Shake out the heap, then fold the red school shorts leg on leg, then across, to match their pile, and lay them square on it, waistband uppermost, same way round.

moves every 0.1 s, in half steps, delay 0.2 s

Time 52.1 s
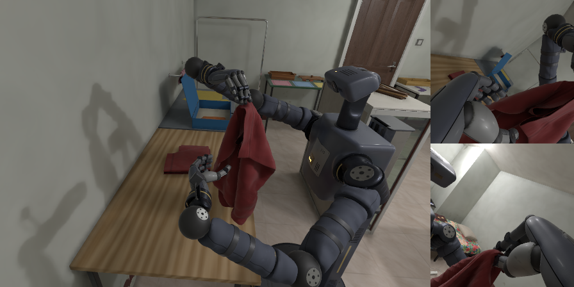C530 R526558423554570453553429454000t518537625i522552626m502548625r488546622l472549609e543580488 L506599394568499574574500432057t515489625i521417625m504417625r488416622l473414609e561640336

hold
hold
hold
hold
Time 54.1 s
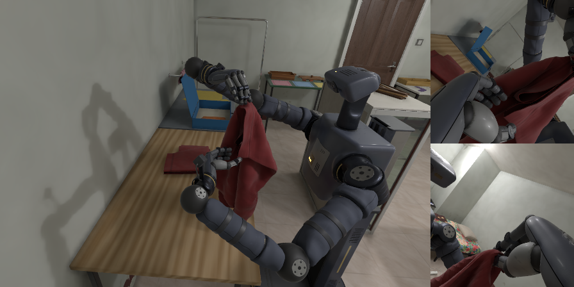C530 R526558423554570453553429454000t518537625i522552626m502548625r488546622l472549609e544580488 L520600409585500552552500415041t515481624i521425625m504425625r488424622l473422609e557643344

L526500514
L524500512
L518500508
L510500504
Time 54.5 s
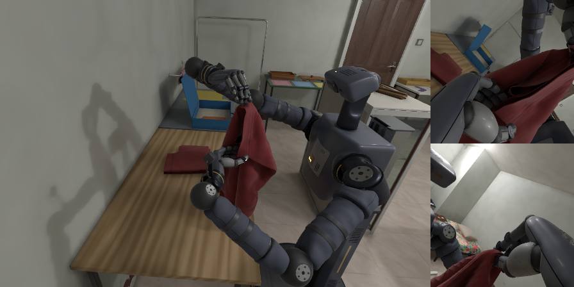C530 R526558423554570453553429454000t518537625i522552626m502548625r488546622l472549609e544580488 L526600412585500552552500415041t515481624i521425625m504425625r488424622l473422609e560646342

L504498502
hold
hold
hold
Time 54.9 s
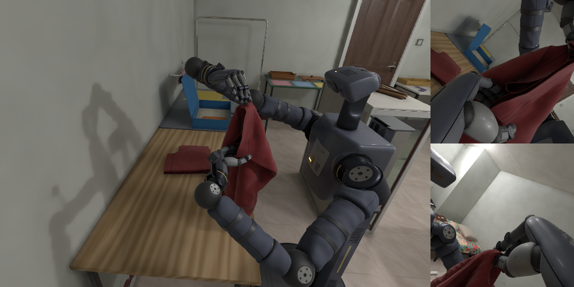C530 R526558423554570453553429454000t518537625i522552626m502548625r488546622l472549609e544580488 L527600412585500553553500415041t515481624i521425625m504425625r488424622l473422609e560646342

hold
hold
hold
hold
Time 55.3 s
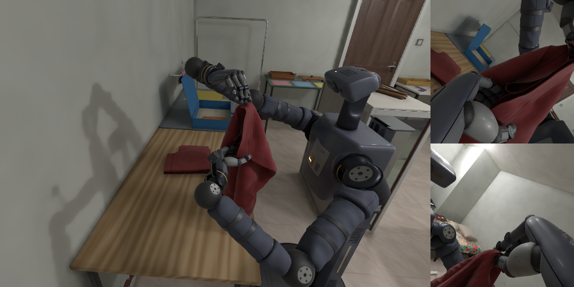C530 R526558423554570453553429454000t518537625i522552626m502548625r488546622l472549609e544580488 L527600412585500552552500415041t515481624i521425625m504425625r488424622l473422609e560646342

hold
hold
hold
hold
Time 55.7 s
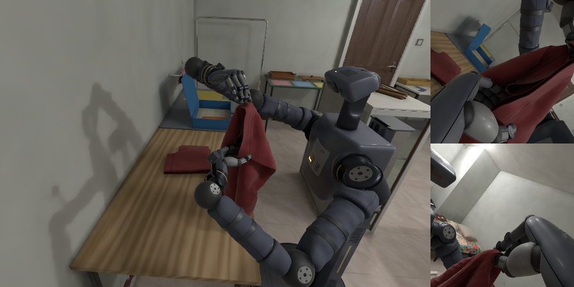C530 R526558423554570453553429454000t518537625i522552626m502548625r488546622l472549609e544580488 L527600412585500552552500415041t515481624i521425625m504425625r488424622l473422609e560646342

hold
hold
hold
hold
